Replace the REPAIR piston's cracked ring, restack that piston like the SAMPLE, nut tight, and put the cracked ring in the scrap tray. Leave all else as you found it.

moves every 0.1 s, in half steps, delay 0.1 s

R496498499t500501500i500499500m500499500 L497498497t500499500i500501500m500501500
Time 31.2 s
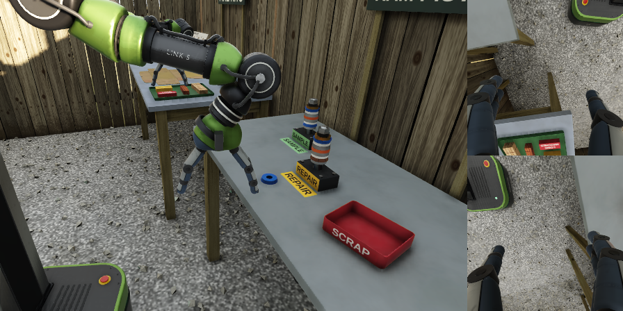C527 R494582381500600500600500509126t500425646i512574647m488574647e430496385 L431582599500600500400500491126t500575645i512426647m488426647e390508539

R497500495499506499500t500509500i500491500m500491500 L507498493501498499500t500491500i500509500m500509500
R498502490497514495500t500512500i500488500m500488500 L522500485504496496500t500488500i500512500m500512500
R497506479492528491500t500511500i500489500m500489500 L548500467509494490500t500489500i500511500m500511500
R495510469488544487500t500510499i500490499m500490499 L575502449515490484500t500489500i500511500m500511500
R490512459483560483500t500511500i500489500m500489500 L596502428519486479500t500489500i500511500m500511500
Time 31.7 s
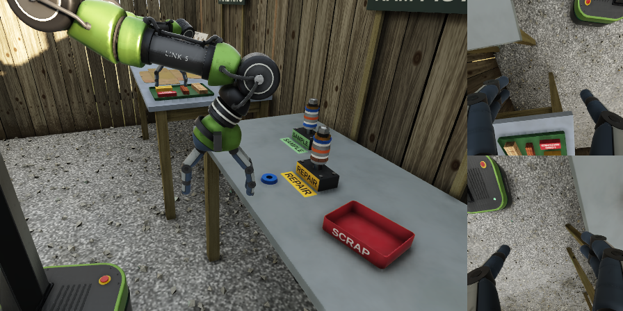C527 R494583380502600498600498503109t500436646i512562647m488562647e429497385 L434583597502600501401502489110t500564646i512437647m488437647e390508538

R483512453482572481500t500511500i500489500m500489500 L609500410518482476500t500489500i500511500m500511500
R476508452483580483500t500512500i500488500m500488500 L613500397517480475500t500489500i500511500m500511500
R467504452485584484500t500507500i500496500m500496500 L611496390515478474500t500489500i500510500m500510500
R458502457487586488500t500512500i500491500m500491500 L602496382513478474500t500489500i500509500m500509500
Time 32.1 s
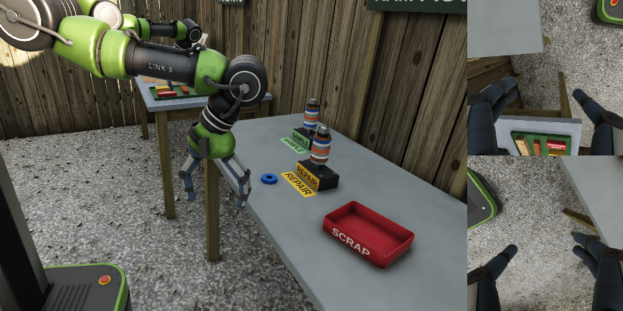C527 R493585373509599486593487465081t500450646i512548647m488548647e419507382 L453583584514598513403516481082t500550646i512451647m488451647e393512528

R451500462488586489500t500503500i500497500m500497500 L594494375510478474500t500498500i500502500m500502500
R443496468490586494500t500512499i500490500m500490500 L586492370507476474500t500490499i500508500m500508500
R437492474493586496500t500528494i500477497m500477497 L577490365503476476500t500501500i500501500m500501500
R431488482496586499500t500499500i500499500m500499500 L568488360500474476500
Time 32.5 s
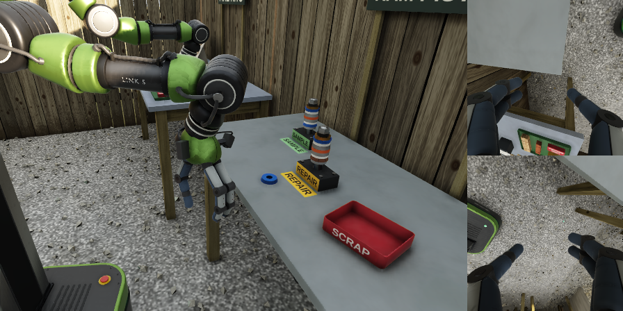C527 R486585367505597476567479429065t500460645i512542647m488542647e408514380 L468582565525595521409530470066t500541646i512458647m488458647e393515518

R426486488499584501500i500505500m500505500 L558488356497474479500t500504500
R420482496503584503500 L548488353495474482500
R418478502506584505500 L538488349492474482500
R414474512508582509500 L527488345489474485500
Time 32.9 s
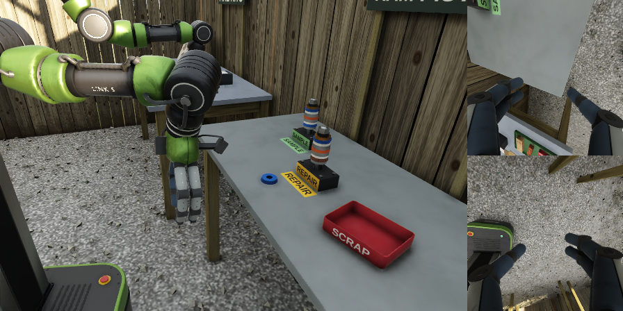C527 R476583365495597475534478409065t500459646i512541647m488541647e400519380 L477581546531592525417539459069t500544646i512458647m488458647e392517512

R412470518511582512500 L516488343488474487500
R411464528514580515500 L506486342487474491500
R411460534516580515500 L496486342485474492500
R413456541519574517500 L486486341483474495500
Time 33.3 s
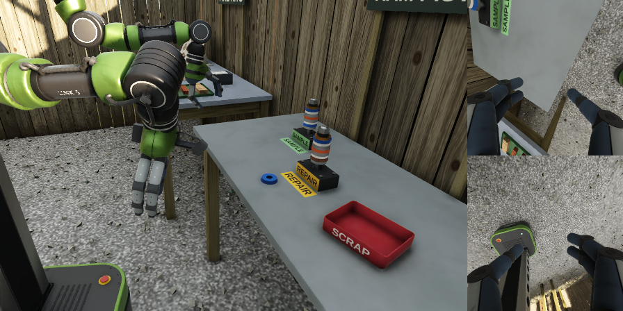C527 R463579367481597485493484402069t500456646i512542647m488542647e388523380 L481579522534591524427542446069t500544646i512458647m488458647e389519504

R416454543519570517500 L473486340481476497500
R428456543519558517500 L462486341480476501500
R444462536516546515500 L453486341480476504500
R463474526512530511500 L442484342479476508500
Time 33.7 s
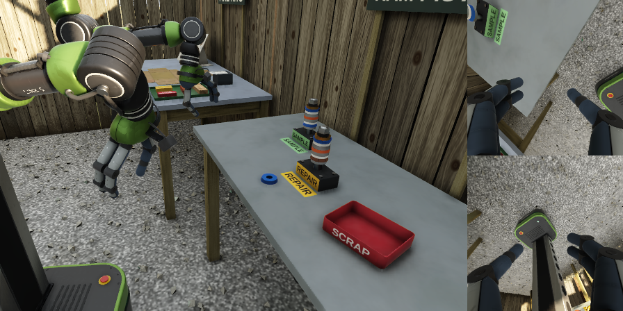C527 R450572374471596504458491410069t500456646i512542647m488542647e377526382 L478577497533592521436538433070t500544646i512458647m488458647e384521497

L432484344478478510500
R491494508 L421482348477480514500
L413480351478480518500
L401478356479480521500
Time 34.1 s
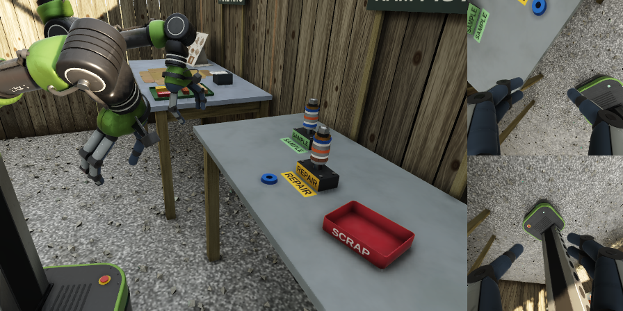C527 R446569377468594513446493416069t500456646i512542647m488542647e373527383 L467574470525596514444526421070t500544646i512458647m488458647e377523492

R497498500 L392476359479482524500
L386474370480484525500
L384474381483486528500
L395476402486488525500
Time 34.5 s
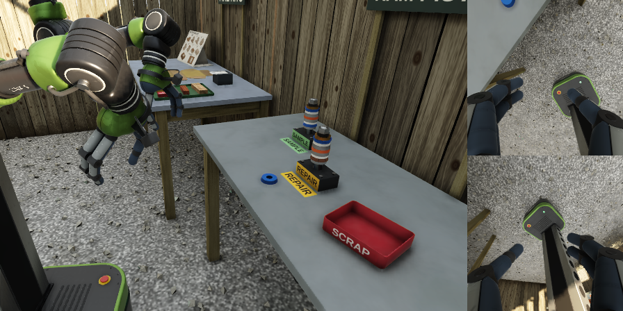C527 R445569377468594513446493416069t500456646i512542647m488542647e373527383 L451571448512599506450511414070t500544646i512458647m488458647e371525489

L413480426490492520500
L440486453492494515500
hold
L484496491
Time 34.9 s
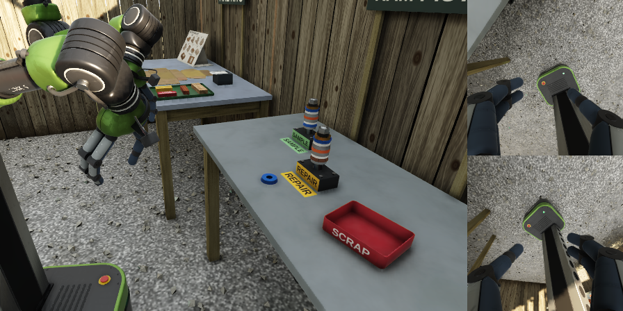C527 R445569377468594513446493416069t500456646i512542647m488542647e373527383 L438568436502600501453502412070t500544646i512458647m488458647e369525488

hold
hold
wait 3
R496498502
R495498503 L497498503
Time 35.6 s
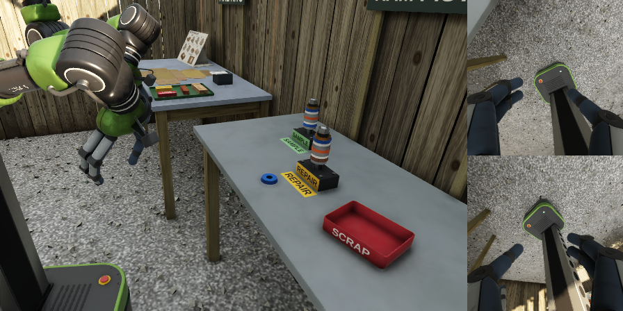C527 R445569377468594513446493416069t500456646i512542647m488542647e373527383 L437568435500600500454500411070t500544646i512458647m488458647e368526488

hold
hold
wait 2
B502500500
B506499501
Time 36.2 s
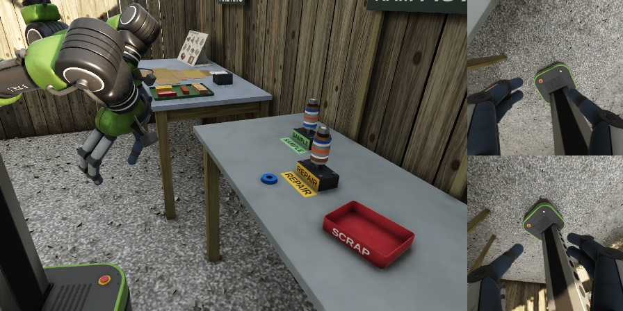C527 R445569378468594513446493416069t500456646i512542647m488542647e373527383 L436568435500600500454500411070t500544646i512458647m488458647e368526489

R499498501 B511499502
B517498503
B523498504
B530497506
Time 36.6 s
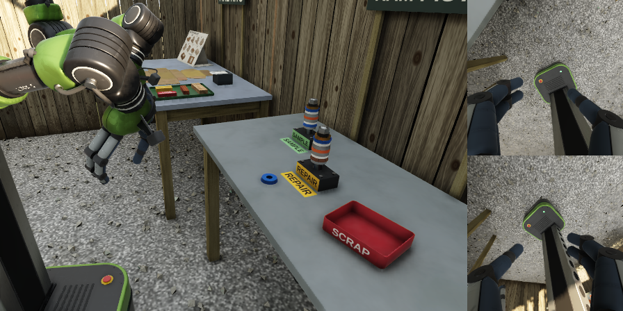C527 R450569378468594513447493415069t500456646i512542647m488542647e380527383 L441568436500600500454500411070t500544646i512458647m488458647e374526489

L501500501 B535497507
B539496507
B543496508
B548496509
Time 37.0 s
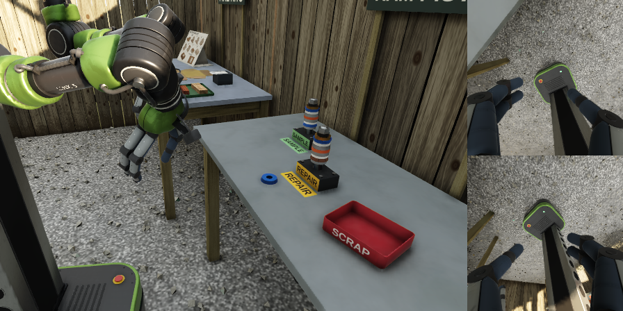C527 R464569380467594512448493415069t500456646i512542647m488542647e392527384 L454568437500600500456500410070t500544646i512458647m488458647e385526489

B552496509
B555495510
B558495511
B560494511
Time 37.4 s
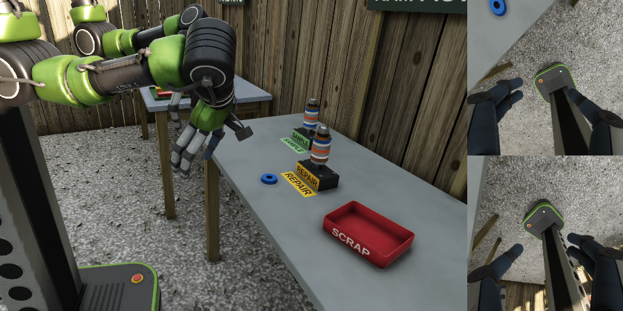C527 R486569384467594512451493413069t500456646i512542647m488542647e414527386 L475568441500600500458500409070t500544646i512458647m488458647e404526491

B562494511
B563494511
B564495512
B563495512
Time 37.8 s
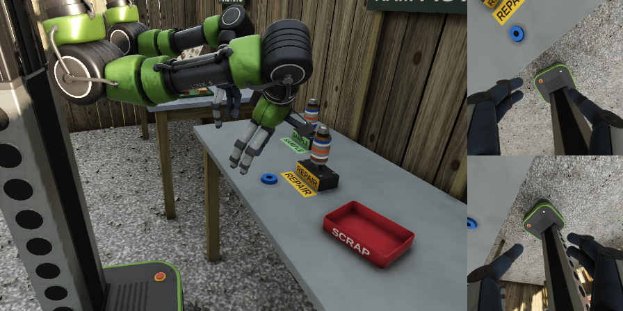C527 R514569389467594510454493412069t500456646i512542647m488542647e441527389 L500568445500600500461500408070t500544646i512458647m488458647e428526493

B563494512
B562494511
B560494511
B558495510
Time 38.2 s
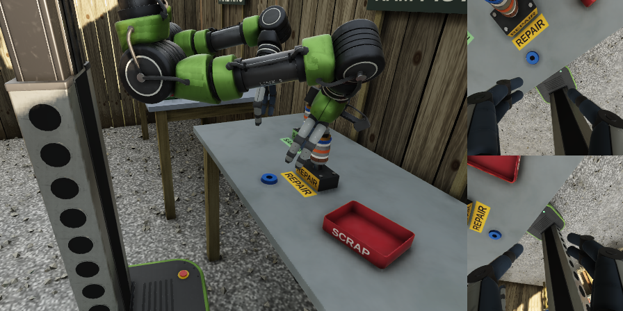C527 R541569395466594509456493410069t500456646i512542647m488542647e469527392 L526568451500600500464500407070t500544646i512458647m488458647e452526496

B555495510
B552496509
B548496509
B544496508
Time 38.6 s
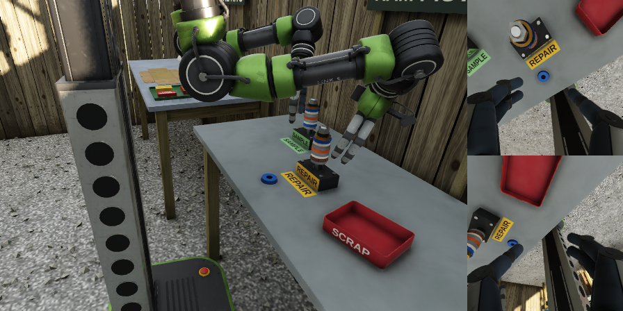C527 R568569402466594508459493409069t500456646i512542647m488542647e498527398 L551568458500600500467500406070t500544646i512458647m488458647e478526501

B539496508
B534497506
B529497505
B524498504
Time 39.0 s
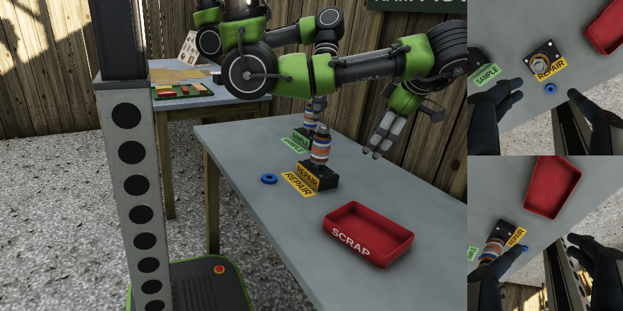C527 R583569406466594508461493408069t500456646i512542647m488542647e510527400 L565568462500600500469500405070t500544646i512458647m488458647e488526503

B518498504
B512499502
hold
hold
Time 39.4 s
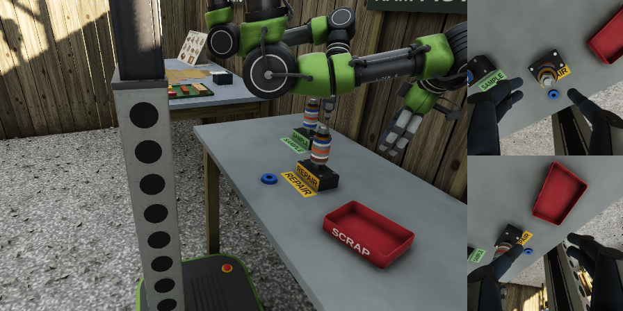C527 R592569409466594507462493408069t500456646i512542647m488542647e519527402 L573568464500600500470500405070t500544646i512458647m488458647e496526505

hold
hold
hold
hold
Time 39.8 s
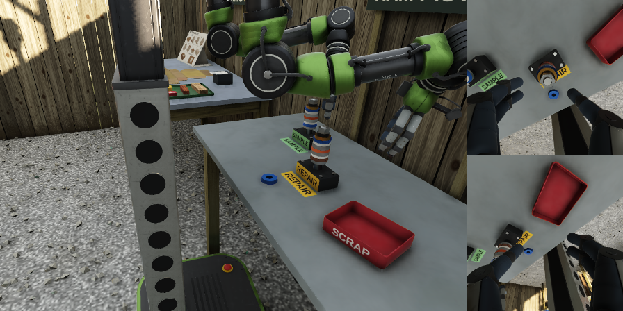C527 R591569409466594507462493408069t500456646i512542647m488542647e519527402 L572568464500600500470500405070t500544646i512458647m488458647e496526505

hold
hold
hold
hold
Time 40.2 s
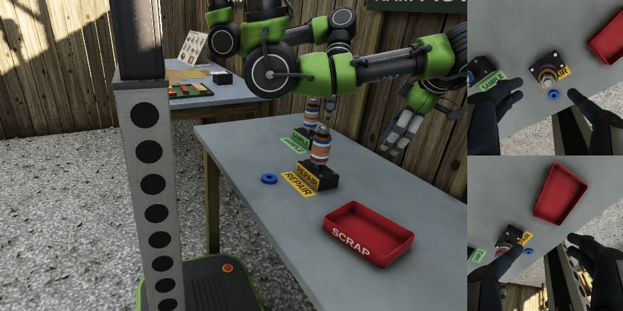C527 R592569409466594507462493408069t500456646i512542647m488542647e519527402 L573568464500600500470500405070t500544646i512458647m488458647e496526505

L491514498t500494500i500506500m500506500
L491532495t500499500i500501500m500501500
L488552492t500488499i500509499m500509499
L488560492t500497500i500503500m500503500
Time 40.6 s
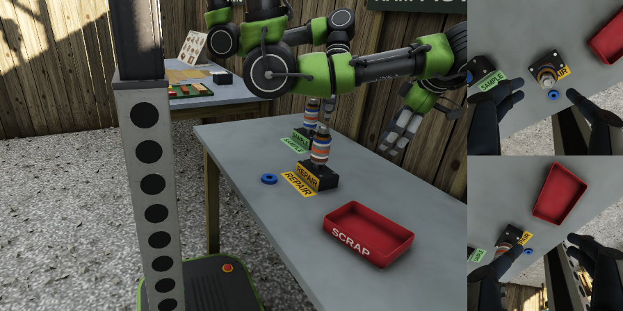C527 R591569409466594507462493408069t500456646i512542647m488542647e519527402 L572570463500600500470500405064t500541646i512460647m488460647e495526505

L490560494t500495500i500505500m500505500
L491552498t500495500i500504500m500504500
L494534500t500478495i500517497m500517497
L496518502t500498500i500503500m500503500
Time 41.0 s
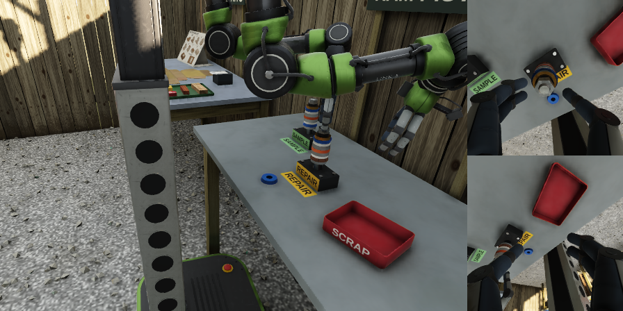C527 R591569409466594507462493408069t500456646i512542647m488542647e519527402 L571579462500600500470500405051t500534645i512466647m488466647e494526505

hold
hold
hold
Lt500501500
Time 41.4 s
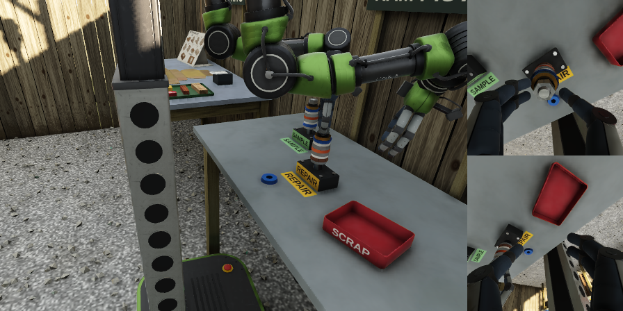C527 R591569409466594507462493408069t500456646i512542647m488542647e519527402 L571581463500600500470500405048t500533645i512469647m488469647e494526505

Lt500496500i500504500m500504500
Lt500488500i500512500m500512500
L500500500499500499500i500512500m500512500
Lt500488500i500512500m500512500
Lt500497500i500501500m500501500
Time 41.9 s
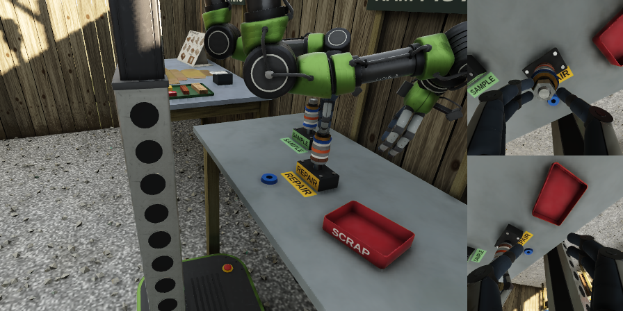C527 R591569409466594507462493408069t500456646i512542647m488542647e519527402 L571581462500600500470500405031t500524645i512477647m488477647e494526505

Lt500489496i500508497m500508497
Lt500474487i500520491m500520491
Lt500462476i500531485m500531485
hold
